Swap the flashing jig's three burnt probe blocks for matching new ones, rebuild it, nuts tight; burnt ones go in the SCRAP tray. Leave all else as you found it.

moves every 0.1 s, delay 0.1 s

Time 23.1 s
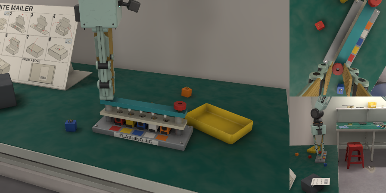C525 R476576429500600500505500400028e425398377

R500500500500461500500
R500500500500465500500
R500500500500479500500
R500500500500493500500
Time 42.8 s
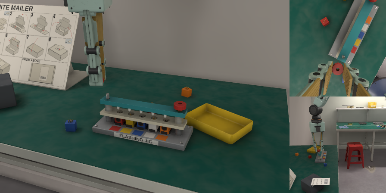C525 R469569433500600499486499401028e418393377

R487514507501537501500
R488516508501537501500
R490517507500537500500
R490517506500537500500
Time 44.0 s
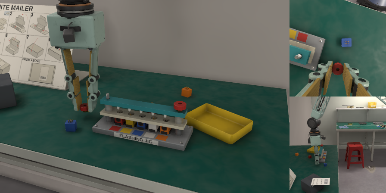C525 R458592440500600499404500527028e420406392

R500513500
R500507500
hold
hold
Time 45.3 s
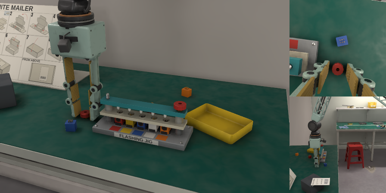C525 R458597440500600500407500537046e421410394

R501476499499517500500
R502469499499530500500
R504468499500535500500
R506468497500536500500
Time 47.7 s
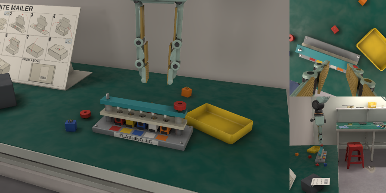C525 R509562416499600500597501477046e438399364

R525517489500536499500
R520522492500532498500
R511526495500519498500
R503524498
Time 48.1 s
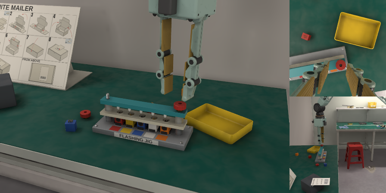C525 R520570411499600500572501431046e447407363

R500515500
hold
hold
R499500500500500500471
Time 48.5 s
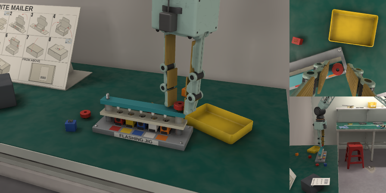C525 R521576411500600500569500427046e449410364

hold
hold
hold
hold
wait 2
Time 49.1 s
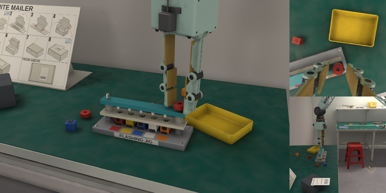C525 R520576411500600500569500427046e449410364

hold
hold
hold
hold
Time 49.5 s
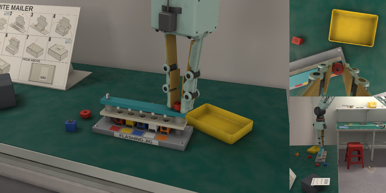C525 R520576411500600500569500427028e449410364

hold
R500500500500496500500
R500500500500481500500
R500500500500467500500
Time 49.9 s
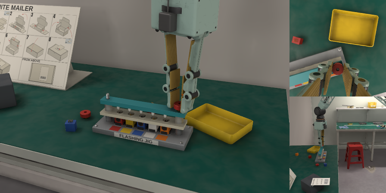C525 R520576411500600500570500429027e449410364

R500500500500461500500
R500500500500460500500
R500500500500460500500
R500500500500461500500
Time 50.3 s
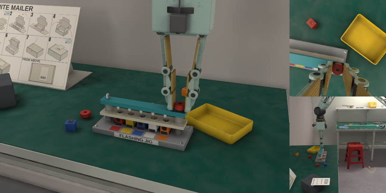C525 R520576411500600500597500476027e449410364

R500500500500461500500
R500500500500460500500
R500500500500460500500
R500500500500460500500
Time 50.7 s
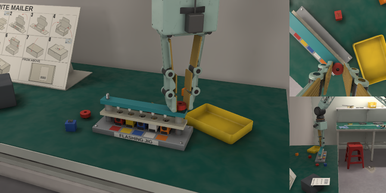C525 R521576411500600500593500536027e449410364

R500500500500461500500
R500500500500461500500
R500500500500460500500
R500500500500460500500
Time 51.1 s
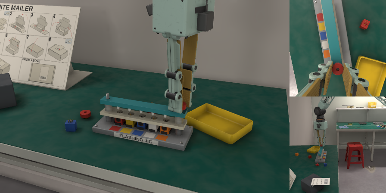C525 R521576411500600500557500582027e449410364

R500500500500461500500
R500500500500461500500
R500500500500460500500
R500500500500460500500
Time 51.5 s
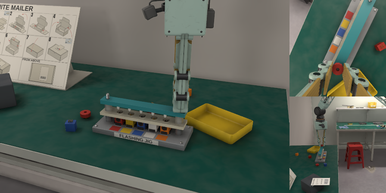C525 R521576411500600500500500600027e449410364

R500500500500461500500
R500500500500461500500
R500500500500460500500
R500500500500460500500
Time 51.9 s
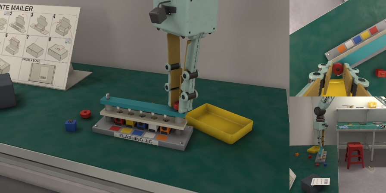C525 R521576411500600500442500582027e449410364

R500500500500460500500
R500500500500461500500
R500500500500461500500
R500500500500461500500
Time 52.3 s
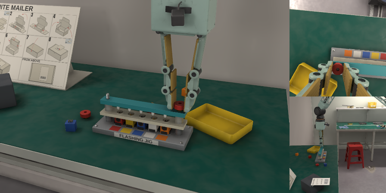C525 R521576411500600500406500534027e449410364

R500500500500460500500
R500500500500460500500
R500500500500461500500
R500500500500461500500
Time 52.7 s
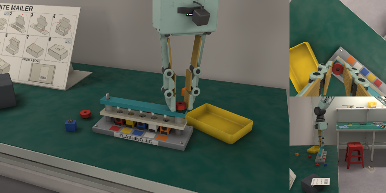C525 R520576411500600500403500474027e449410364

R500500500500460500500
R500500500500460500500
R500500500500461500500
R500500500500461500500
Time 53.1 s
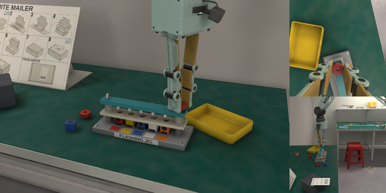C525 R520576411500600500435500424027e449410364

R500500500500460500500
R500500500500460500500
R500500500500461500500
R500500500500461500500
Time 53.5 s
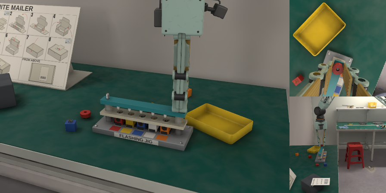C525 R520576411500600500490500400027e449410364

R500500500500463500500
R500500500500477500500
hold
hold
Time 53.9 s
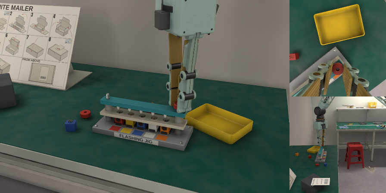C525 R520576411500600500539500408027e449410364

R500500500500500500500
hold
R500500500500500500510
R500500500500501500508
R500500500500505500500
R500500500500519500500
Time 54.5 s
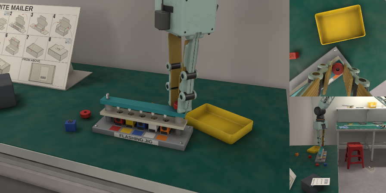C525 R520576411500600500539500408035e449410364

R500500500500533500500
R500500500500540500500
R500500500500540500500
R500500500500540500500
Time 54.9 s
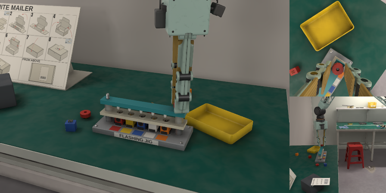C525 R520576411500600500498500400036e449410364

R500500500500540500500
R500500500500540500500
R500500500500539500500
R500500500500539500500
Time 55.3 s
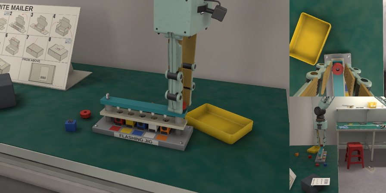C525 R520576411500600500441500420036e449410364

R500500500500539500500
R500500500500539500500
R500500500500540500500
R500500500500540500500
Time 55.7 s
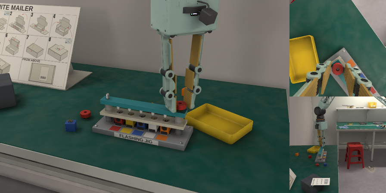C525 R520576411500600500406500467036e449410364

R500500500500539500500
R500500500500539500500
R500500500500540500500
R500500500500540500500
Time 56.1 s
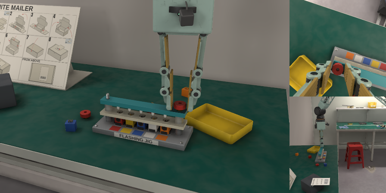C525 R520576411500600500404500527036e449410364

R500500500500539500500
R500500500500539500500
R500500500500540500500
R500500500500540500500
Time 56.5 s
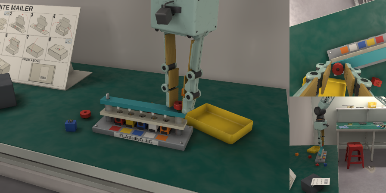C525 R520576411500600500437500577036e449410364

R500500500500539500500
R500500500500539500500
R500500500500539500500
R500500500500540500500
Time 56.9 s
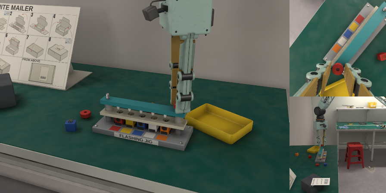C525 R520576411500600500492500600036e449410364

R500500500500540500500
R500500500501539500500
R500500500501539500500
R500500500500540500500
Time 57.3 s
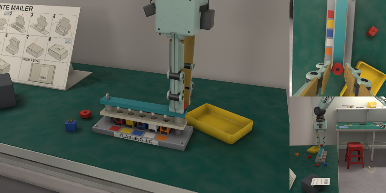C525 R520576411500600500550500587036e449410364

R500500501500540500500
R500500500500539500500
R500500500500539500500
R500500500500540500500
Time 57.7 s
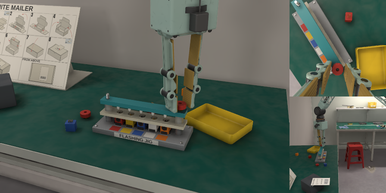C525 R520576411500600500591500542036e449410364

R500500500500540500500
R500500500500539500500
R500501500500539500500
R500501500500540500500
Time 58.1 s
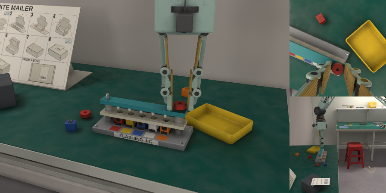C525 R521576411500600500599500483036e449410364

R500500500500540500500
R500499500500535500500
R500500500500521500500
hold
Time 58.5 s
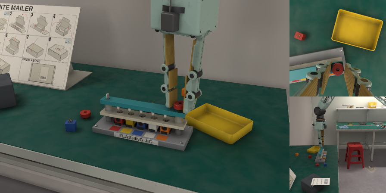C525 R521576411500600500573500432036e449410364

hold
hold
R500500500500498500489
R500500500500495500500
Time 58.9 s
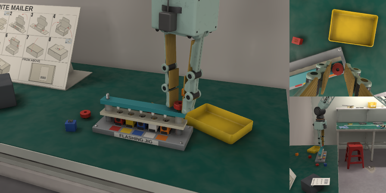C525 R521576411500600500569500427036e449410364

R500500500500481500500
R500500500500467500500
R500500500500460500500
R500500500500460500500
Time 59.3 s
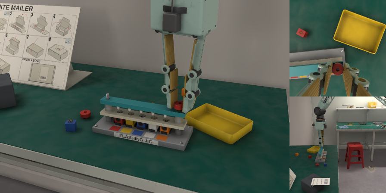C525 R521576411500600500586500449028e449410364

R500500500500461500500
R500500500500460500500
R500500500500460500500
R500500500500460500500
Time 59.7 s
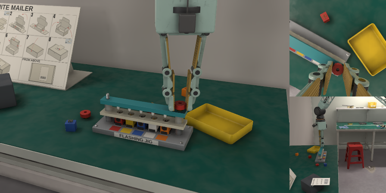C525 R520576411500600500600500508028e449410364

R500500500500461500500
R500500500500461500500
R500500500500460500500
R500500500500460500500
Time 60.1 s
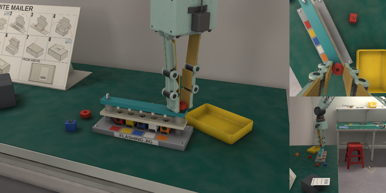C525 R520576411500600500578500563028e449410364

R500500500500461500500
R500500500500461500500
R500500500500460500500
R500500500500460500500
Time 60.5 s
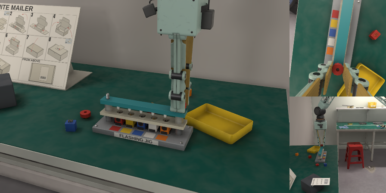C525 R520576411500600500528500596028e449410364

R500500500500461500500
R500500500500461500500
R500500500500460500500
R500500500500460500500
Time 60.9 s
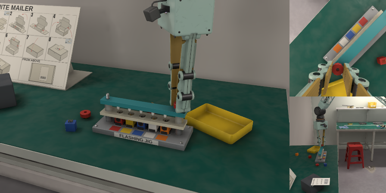C525 R520576411500600500468500595028e449410364

R500500500500461500500
R500500500500461500500
R500500500500460500500
R500500500500460500500
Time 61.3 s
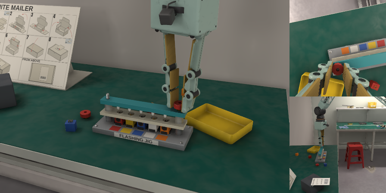C525 R520576411500600500415500553028e449410364

R500500500500460500500
R500500500500461500500
R500500500500461500500
R500500500500461500500
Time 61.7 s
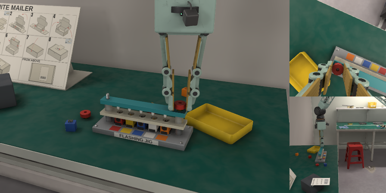C525 R520576411500600500400500503028e449410364

R500500500500460500500
R500500500500460500500
R500500500500461500500
R500500500500461500500
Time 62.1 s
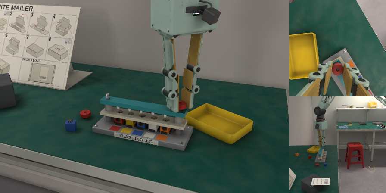C525 R521576411500600500416500445028e449410364

R500500500500460500500
R499500500500461500500
R499500500500461500500
R500500500500460500500
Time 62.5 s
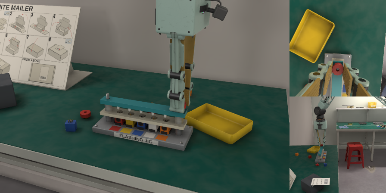C525 R521576411500600500462500407028e449410364

R500500500500460500500
R500500500500461500500
R499500500500465500500
R499500500500479500500
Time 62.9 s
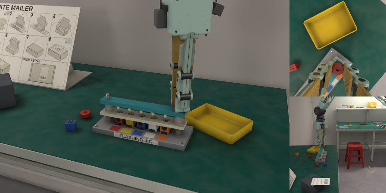C525 R521576411500600500522500402028e449410364

R500500500500493500500
hold
hold
R499500500500502500510
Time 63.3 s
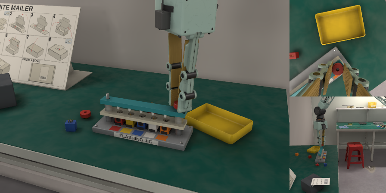C525 R521576411500600500540500408028e449410364

R499500500500505500507
R500500500500519500500
R500500500500534500500
R500500500500540500500
